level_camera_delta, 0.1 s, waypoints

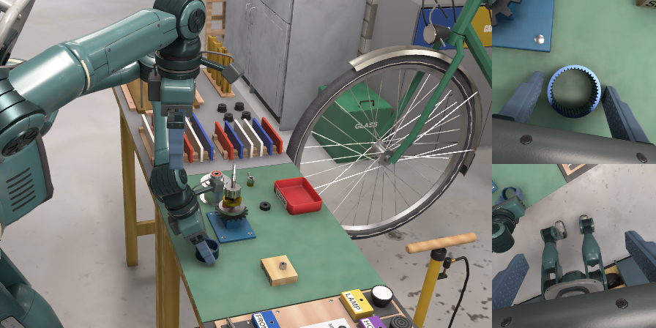R -77 488 859, 0 100 0, 5 0 -100, 110. L -29 883 1081, 41 91 8, 21 0 -98, 67. Base. Camera 904, 3 52 85, 100 -7 0

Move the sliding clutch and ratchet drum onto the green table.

R500501500 L500484501499500499500 B500500500
